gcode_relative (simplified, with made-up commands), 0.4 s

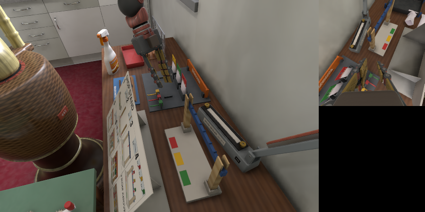R 601 126 847, 38 -26 -89, -62 -78 -4, 32. Base. Camera 694 -404 1253, -15 69 -71, 99 16 -5

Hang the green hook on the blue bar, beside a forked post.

G91 G1 X-13.4 Y19.2 Z-32.7 A9.5 B7.0 C-9.8 S32.1
